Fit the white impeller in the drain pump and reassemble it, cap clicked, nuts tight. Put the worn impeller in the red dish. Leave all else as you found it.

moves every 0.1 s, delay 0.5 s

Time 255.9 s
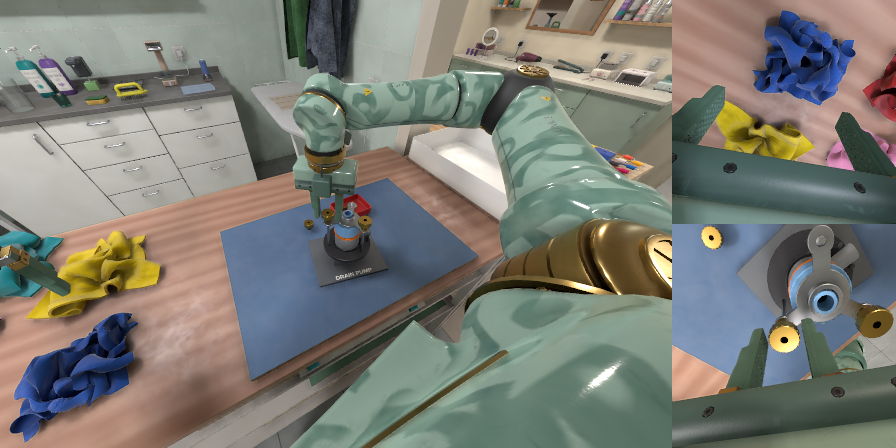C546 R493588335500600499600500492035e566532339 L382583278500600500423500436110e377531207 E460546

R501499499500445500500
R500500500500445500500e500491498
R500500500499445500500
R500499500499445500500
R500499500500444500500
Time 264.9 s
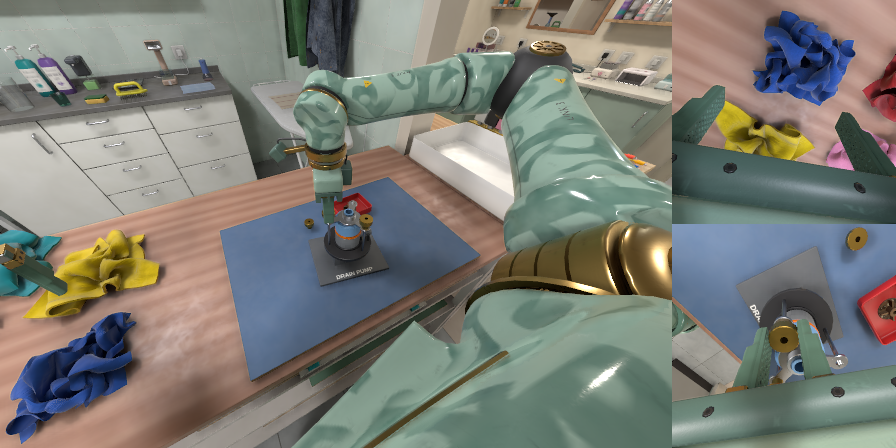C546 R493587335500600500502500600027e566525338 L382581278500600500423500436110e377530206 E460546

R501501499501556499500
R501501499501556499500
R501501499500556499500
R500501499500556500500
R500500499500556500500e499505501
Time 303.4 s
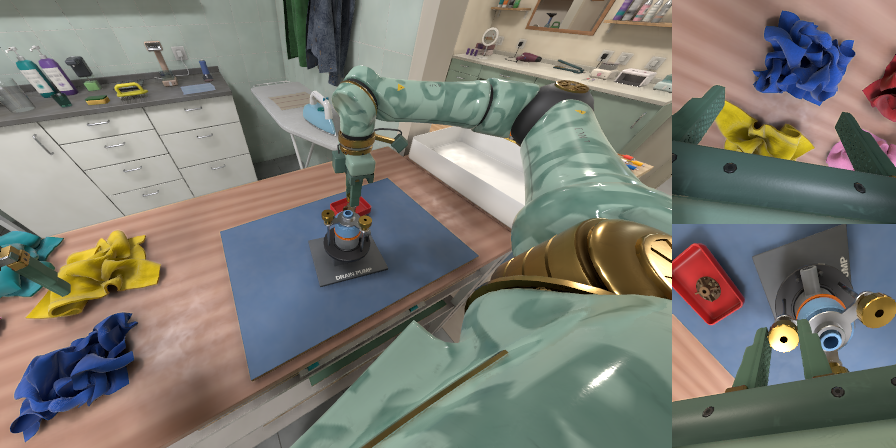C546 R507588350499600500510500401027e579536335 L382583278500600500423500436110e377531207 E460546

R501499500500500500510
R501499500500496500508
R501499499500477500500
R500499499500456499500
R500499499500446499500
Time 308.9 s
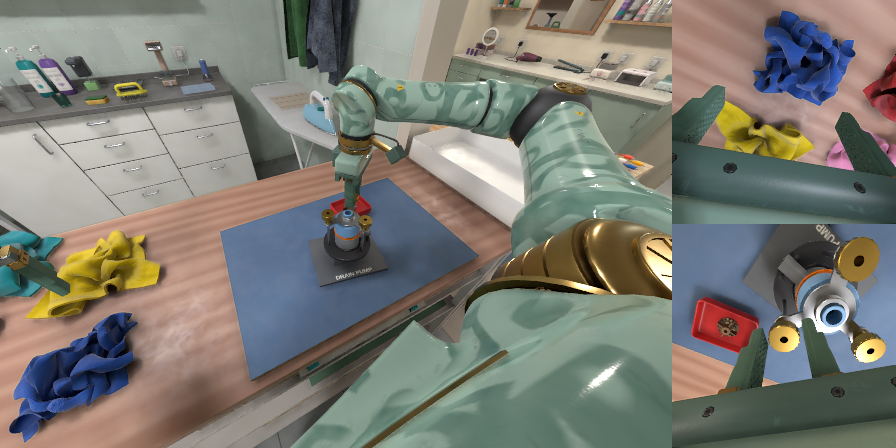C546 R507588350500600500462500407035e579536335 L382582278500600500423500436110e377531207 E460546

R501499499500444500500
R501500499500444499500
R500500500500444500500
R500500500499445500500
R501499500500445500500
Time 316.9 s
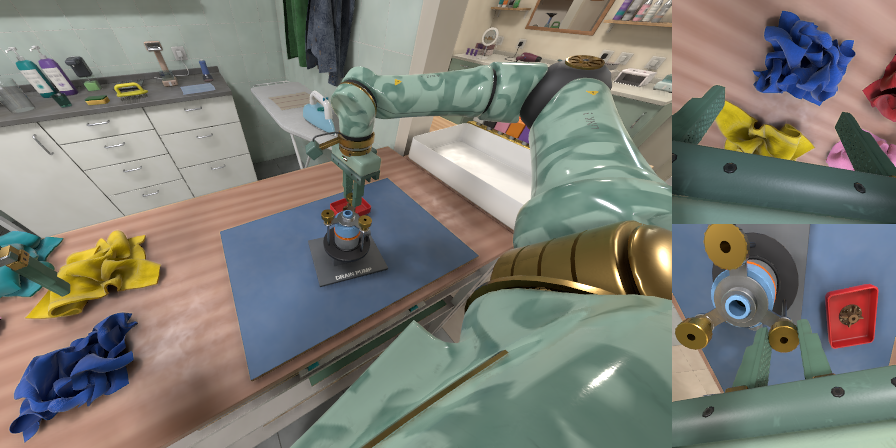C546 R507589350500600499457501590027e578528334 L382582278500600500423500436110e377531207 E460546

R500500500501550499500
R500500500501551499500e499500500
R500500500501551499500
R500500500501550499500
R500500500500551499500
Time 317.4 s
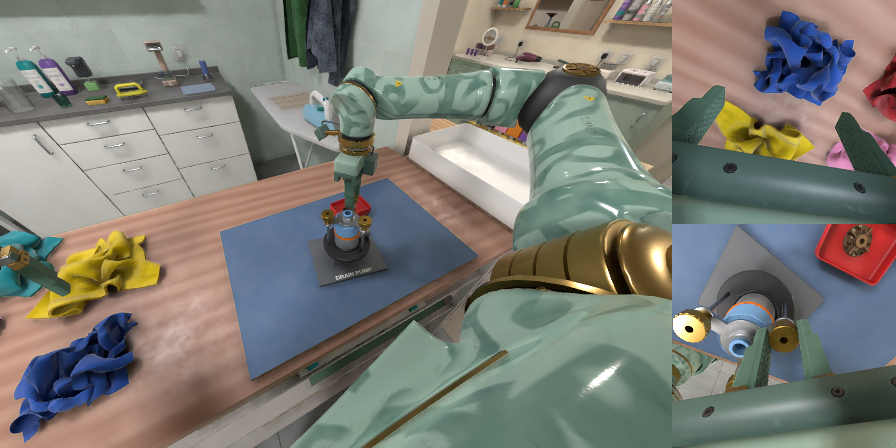C546 R507589350500600499548501588027e578530334 L382583278500600500423500436110e377531207 E460546

R500500500500552499500
R500500500500552499500
R500500499500552500500
R500500499501548500500e501501500
R500500499500531499500
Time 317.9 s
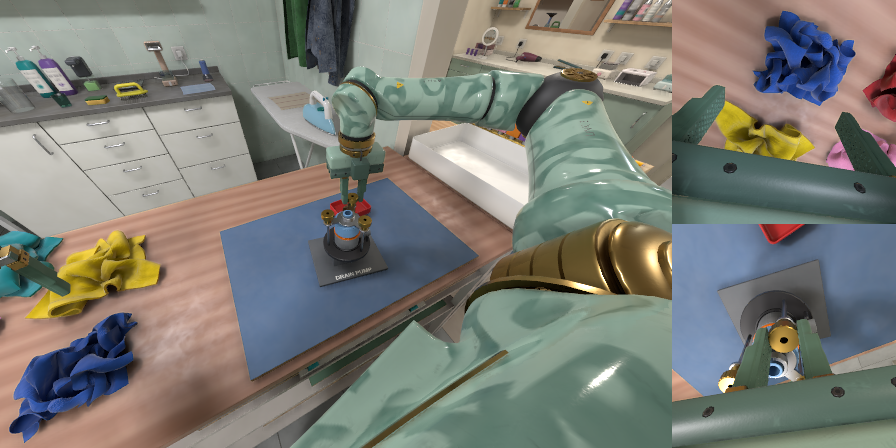C546 R507589350499600500599501513027e578532334 L382582278500600500423500436110e377531207 E460546

hold
R500500500500504500500
hold
hold
R500500500500502500510
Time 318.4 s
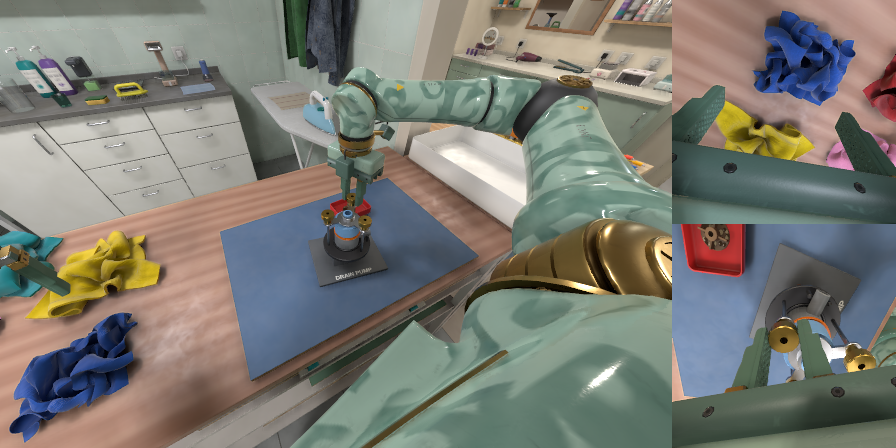C546 R507589350500600500574500432028e578534335 L382582278500600500423500436110e377531207 E460546

hold
hold
hold
R501497499
R501490499
R499482499500497500500
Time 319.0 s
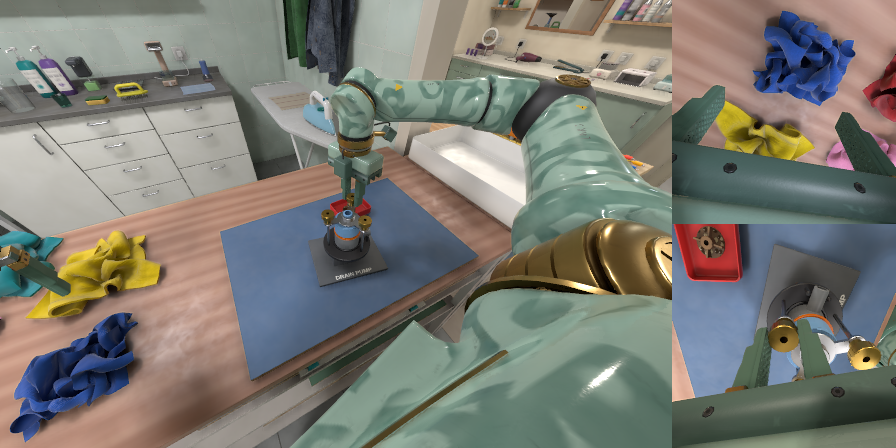C546 R507589350500600500570500429037e578534335 L382583278500600500423500436110e377531207 E460546

R494482494500481500500
R489486487500463500500
R484492483500453500500
R481497480500450500500
R480500479499449500500e483491505
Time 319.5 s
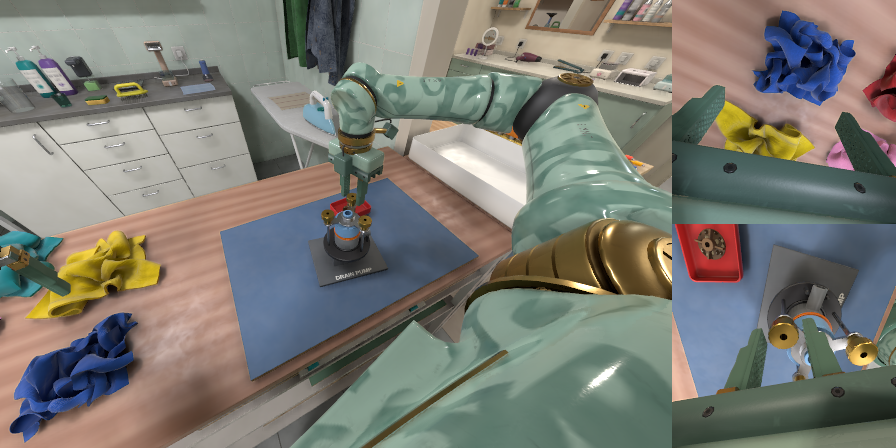C546 R507586350500600500569500428037e578533335 L382583278500600500423500436110e377531207 E460546

R481501480499450500500e483490504
R485501483500458500500
R489502486500468500500
R493500493500482501500
R498500497
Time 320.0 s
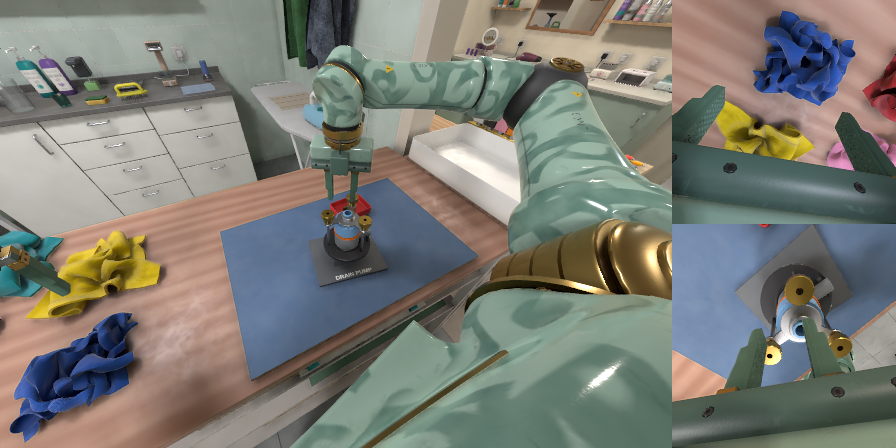C546 R499581342500600500600500495037e573529336 L382583278500600500423500436110e377531207 E460546

hold
hold
R501508499
R501516499
R501516500
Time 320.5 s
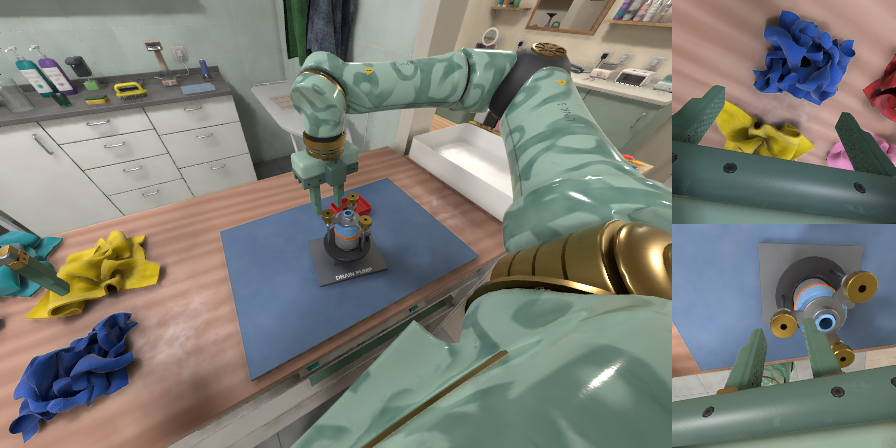C546 R493582335500600500586500551037e566525338 L382582278500600500423500436110e377531207 E460546

R500512500
R500506499
hold
hold
R500500500500500500463
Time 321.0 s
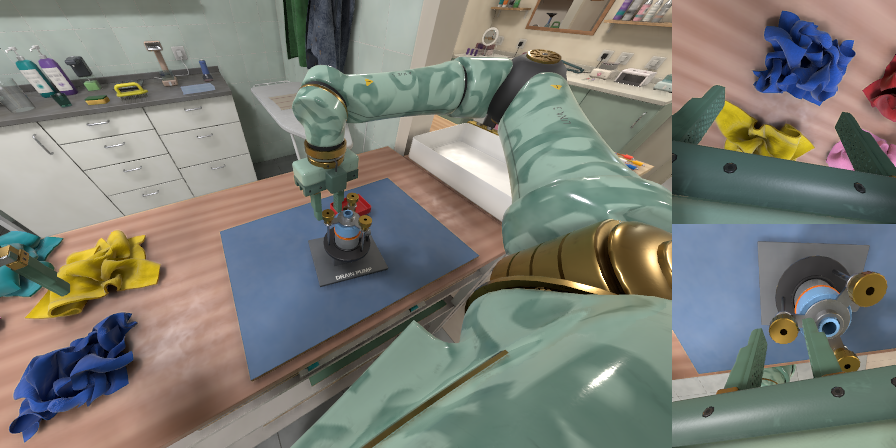C546 R493586335500600500586500551037e566527338 L382582278500600500423500436110e377531207 E460546

hold
hold
hold
R500499499500503500500
R500499499500519500500
R500499499500537500500
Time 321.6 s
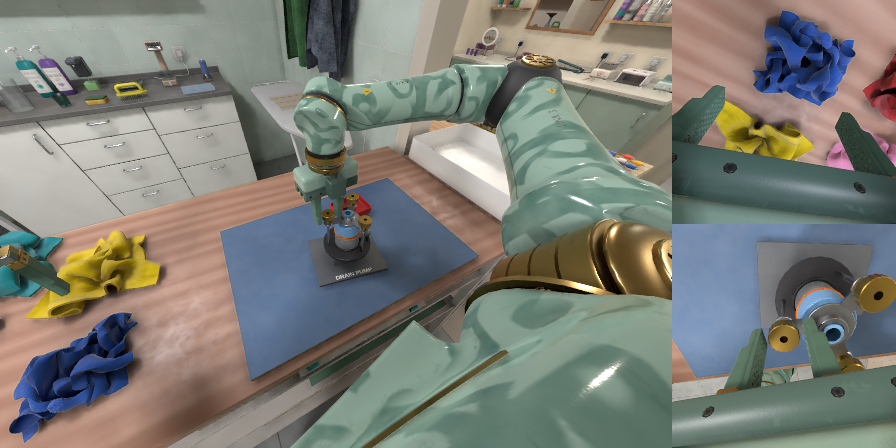C546 R493589335500600500586500551035e566529339 L382582278500600500423500436110e377531207 E460546

R500499499500547500500
R501499499500549500500e500502500
R500499500500550500500
R501499500500546500500
R501500500500529499500
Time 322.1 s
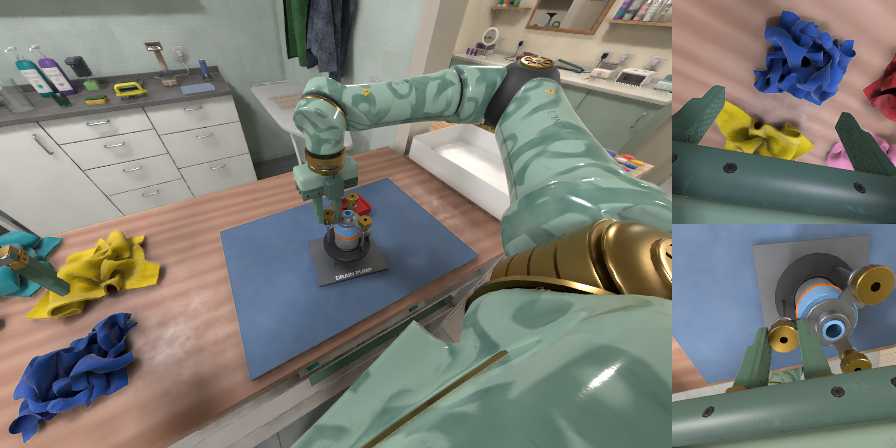C546 R493589335500600500594500535027e565529339 L382582278500600500423500436110e377531207 E460546

R501500500500512499500
hold
hold
R501500499500511500500
R501500499500519500500
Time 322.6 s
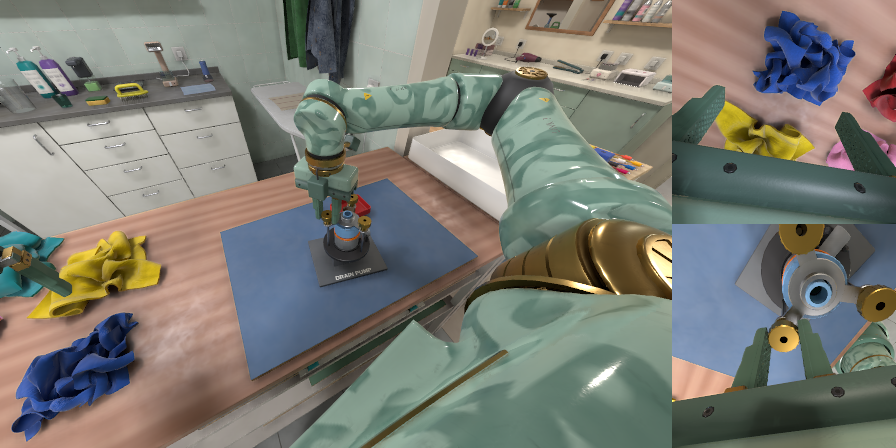C546 R493589335499600500590500456028e566532339 L382583278500600500423500436110e377531207 E460546

R501500500500515500500
hold
hold
R501500500500501500510
hold
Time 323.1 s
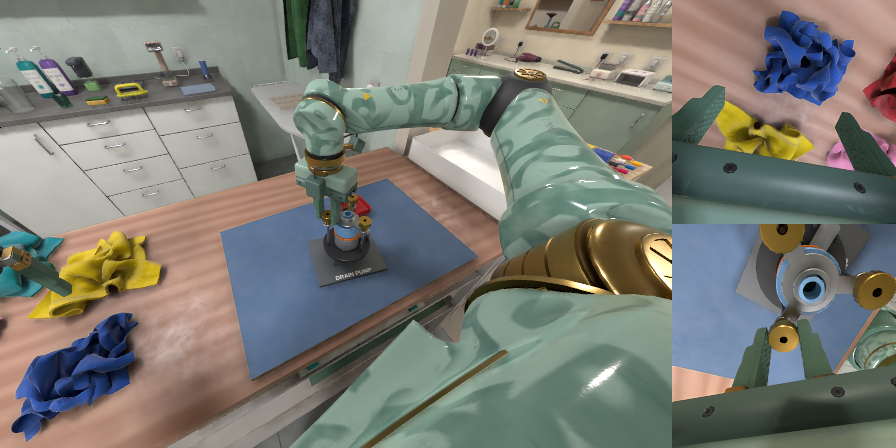C546 R493589335500600499583500444027e566533339 L382583278500600500423500436110e377531207 E460546

hold
R500499499
R500497499
R500490499
R502484499501497500500
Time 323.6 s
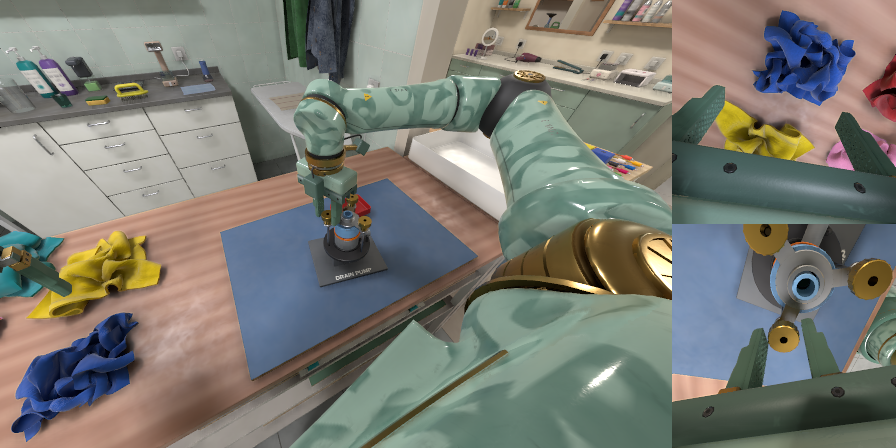C546 R493590335500600499578500437037e566533339 L382583278500600500423500436110e377531207 E460546

R508482498500483500500
R515485496500468500500
R522491495500458500500
R527497493500453499500
R529500492500452499500
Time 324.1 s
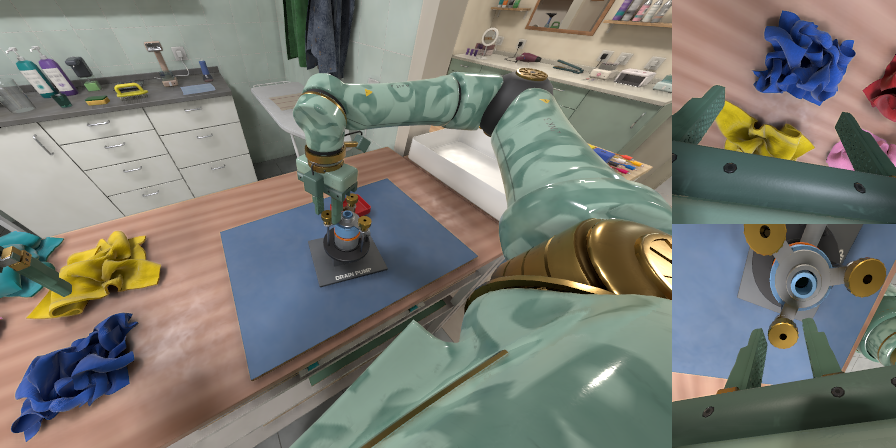C546 R493587335500600499578500437037e566533339 L382583278500600500423500436110e377531207 E460546

R528501493500453500500
R523502494499460500500
R517502495499469500500
R509501498500483500500
R503500499
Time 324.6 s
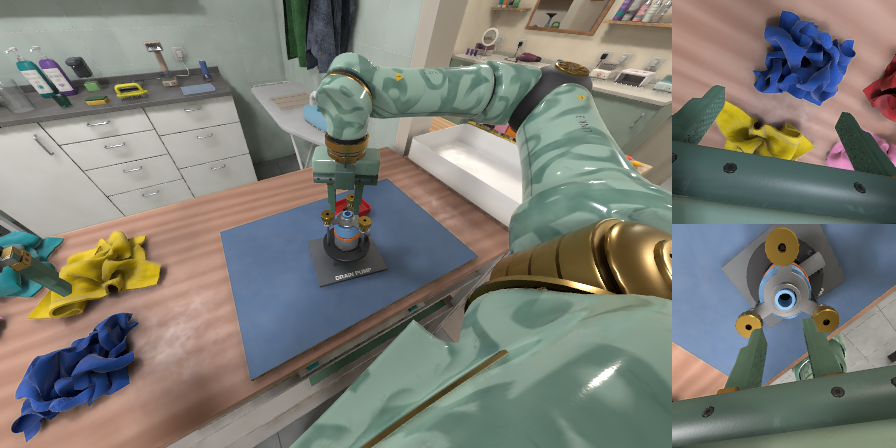C546 R503582333500600500600500500037e575530336 L382583278500600500423500436110e377531207 E460546

hold
hold
R500508499
R501516498
R501516498
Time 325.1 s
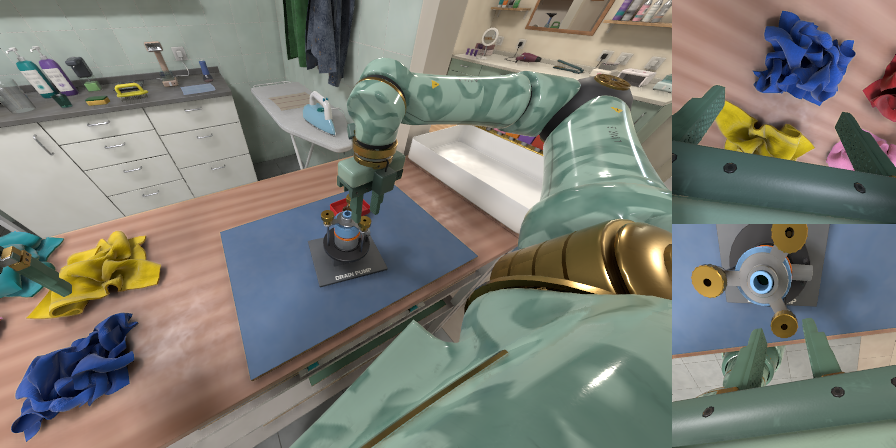C546 R513583331499600500585501553037e585533331 L382583278500600500423500436110e377531207 E460546

R500511499
R500506500
hold
hold
R500499499500500500463
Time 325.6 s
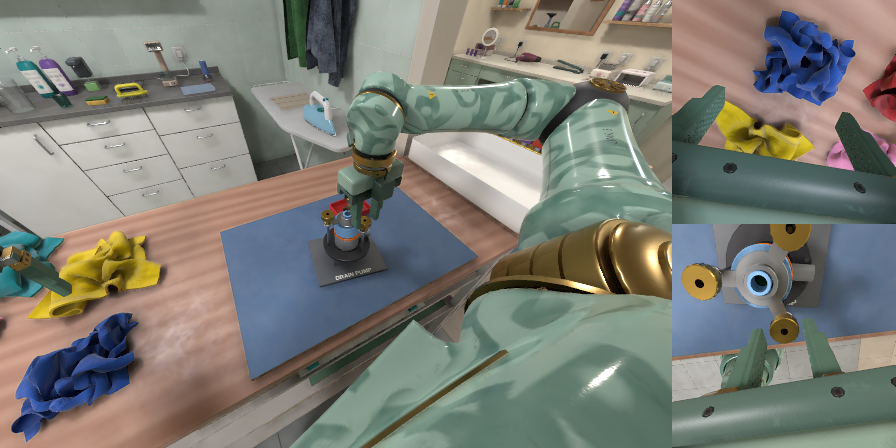C546 R513587330500600500585500553037e586534331 L382583278500600500423500436110e377531207 E460546

hold
hold
hold
R500499499500503500500
R500499500500519500500e499497500 Le500499500
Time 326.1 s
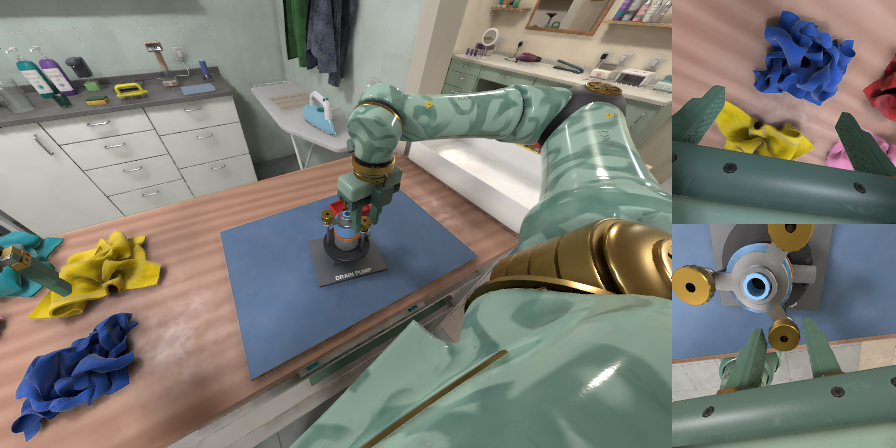C546 R513589330500600500585500553037e586535331 L382583278500600500423500436110e377531207 E460546

R500499500500537500500
R500499500500546500500
R500499499500548500500
R500499499500549500500
R500499499500545499500
R501500500500529499500
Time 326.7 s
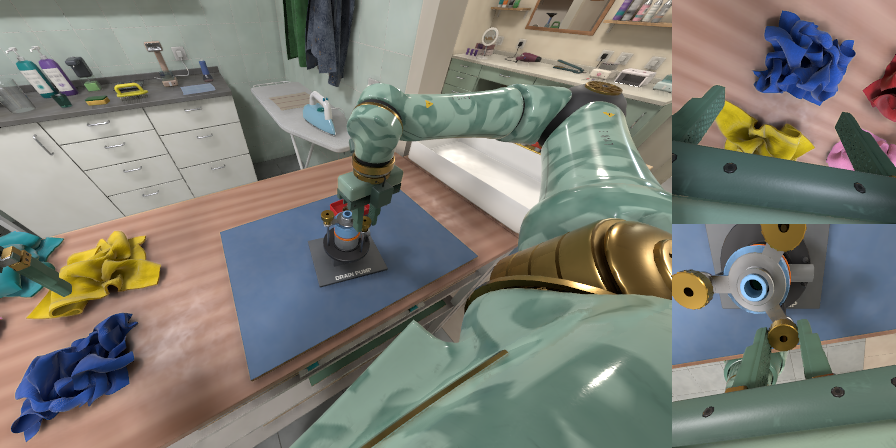C546 R513589330500600500590500543027e586534331 L382583278500600500423500436110e377531207 E460546

hold
R501500500500504500500
hold
hold
R501500500501511500500
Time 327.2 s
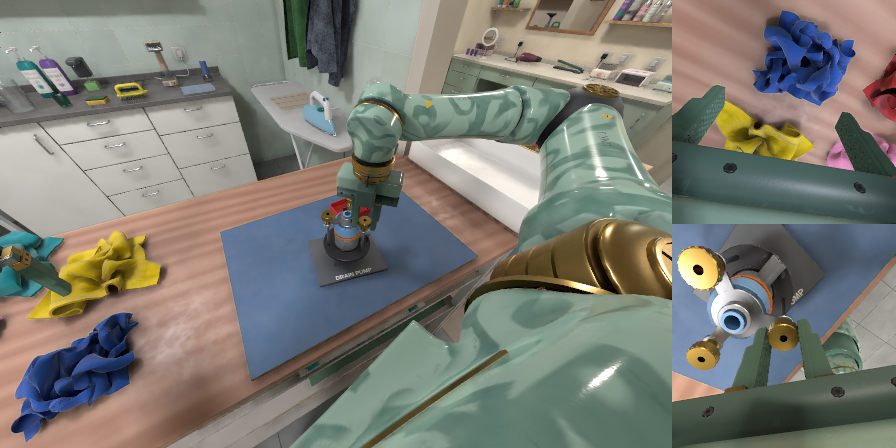C546 R513589330500600499593500463028e585536331 L382583278500600500423500436110e377531207 E460546

R501500500501519500500
R501500499500515500500
hold
hold
R502500499500511499500
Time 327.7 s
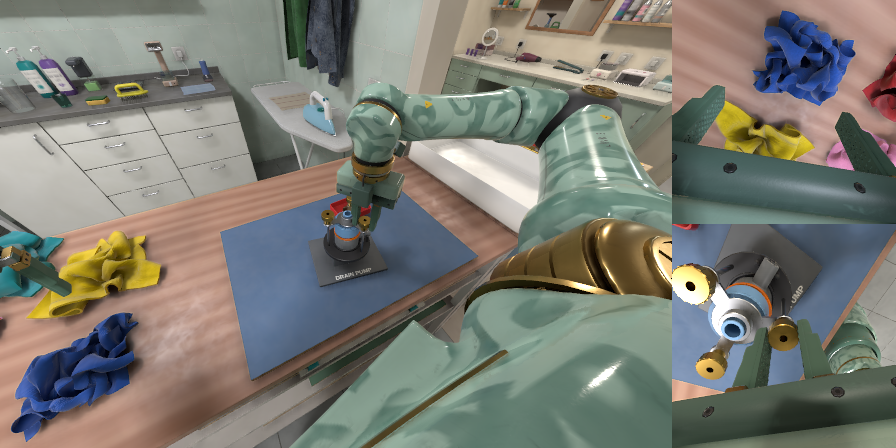C546 R513589330500600499589500454027e585536331 L382583278500600500423500436110e377531207 E460546

R502500499500519499500e500497500 Le500499500
R502500499500514500500
hold
hold
R501500500
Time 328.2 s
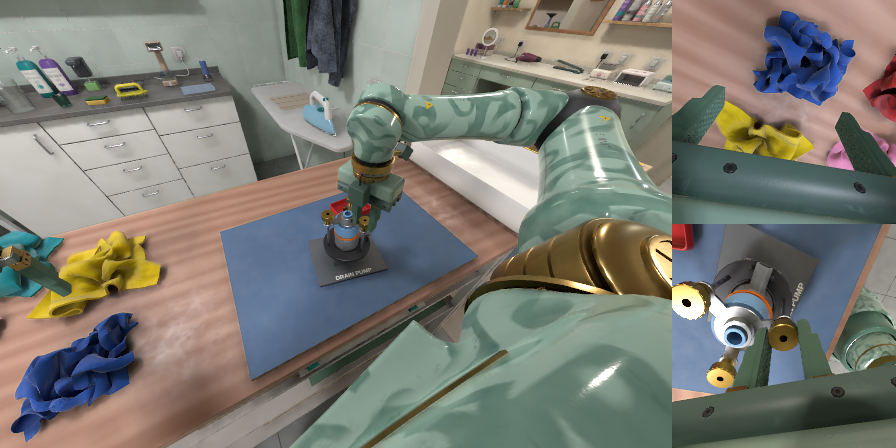C546 R513589330500600500579500439027e586536331 L382583278500600500423500436110e377531207 E460546

R500500500500500500510
hold
hold
hold
R500498499
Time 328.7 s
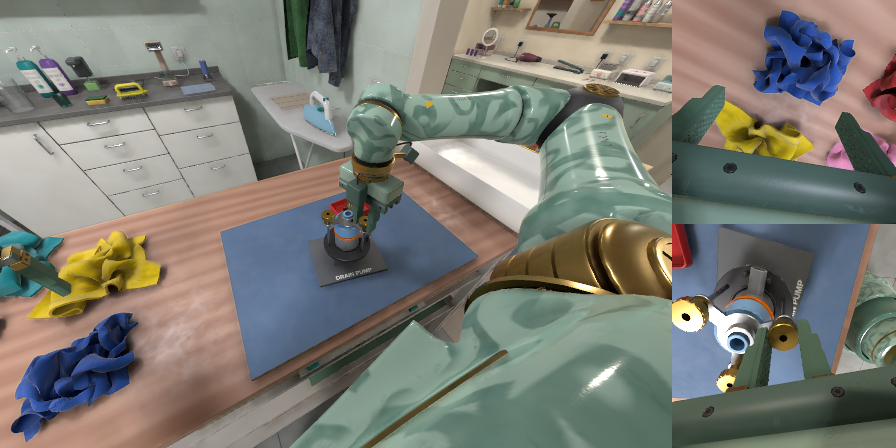C546 R513589330500600500568500427026e586535331 L382583278500600500423500436110e377530207 E460546

R500491499
R500483500500500500540
R496474499500500500540
R492468498500500499540
R486463497500500499534
R483463496
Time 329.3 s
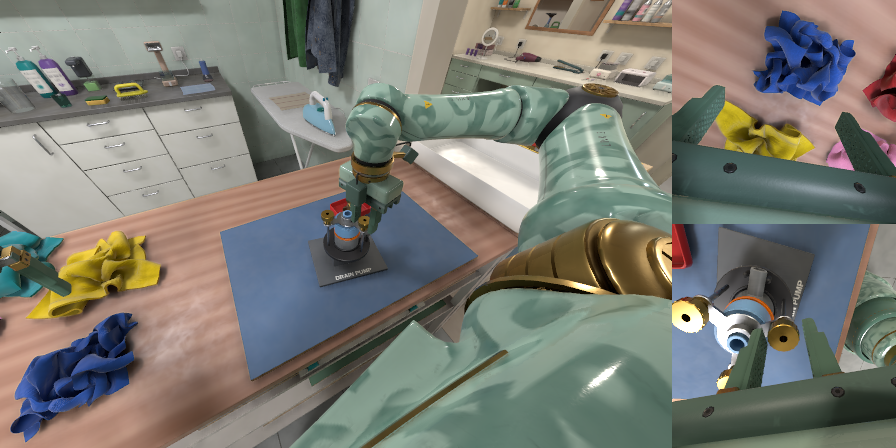C546 R512589330500600500568500427036e585535331 L382583278500600500423500436110e377530207 E460546

R485469497
R489479498
R494490499
R498496499
hold
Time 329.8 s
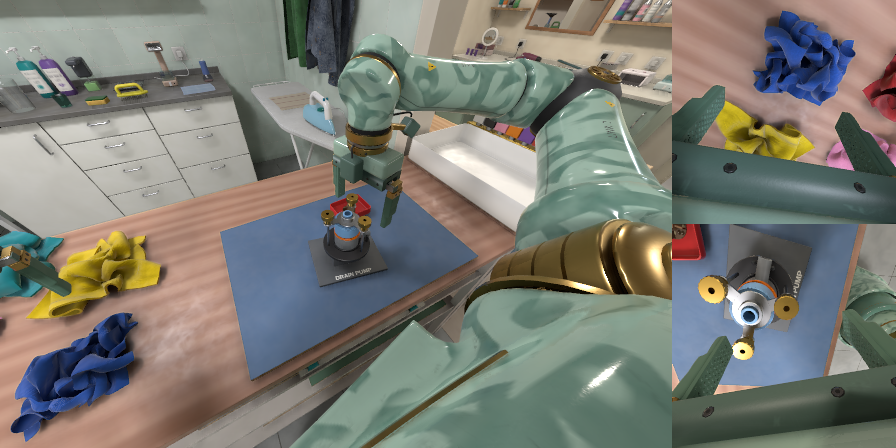C546 R509575330500600500568500427110e581530333 L382583278500600500423500436110e377530207 E460546

hold
hold
hold
hold
hold
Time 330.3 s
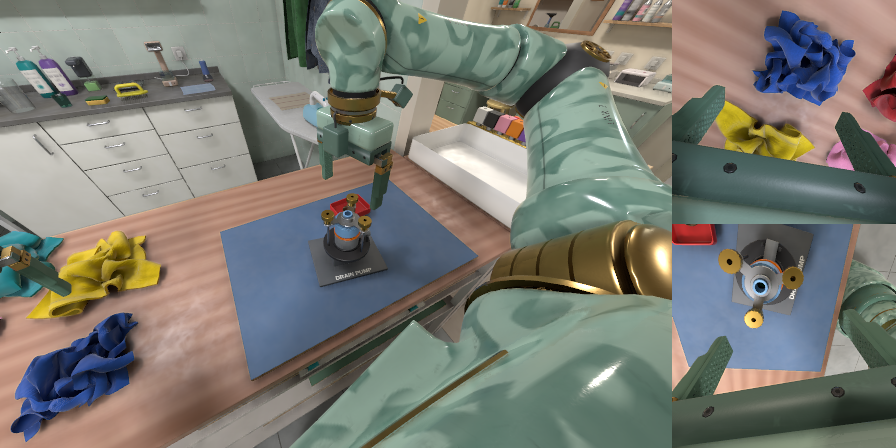C546 R504565329500600500568500427110e574524335 L382583278500600500423500436110e377530207 E460546

hold
hold
hold
hold
hold
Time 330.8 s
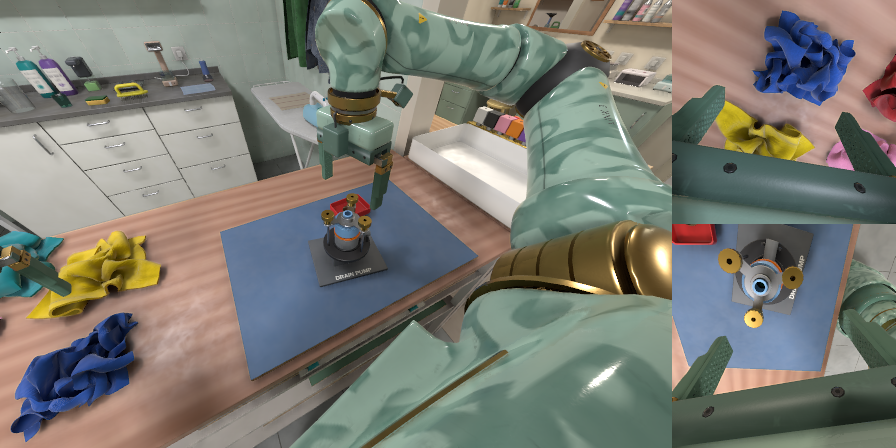C546 R504565329500600500568500427110e574524335 L382583278500600500423500436110e377530207 E460546

hold
hold
hold
hold
hold
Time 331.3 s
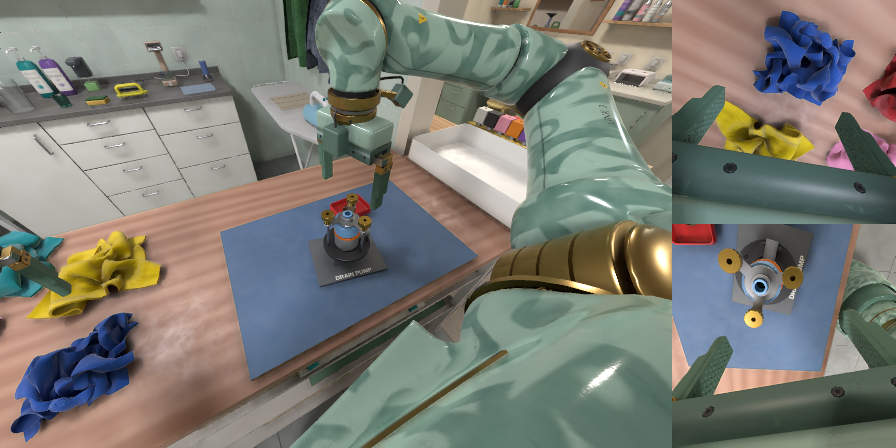C546 R504565329500600500568500427110e574524335 L382583278500600500423500436110e377530207 E460546

done
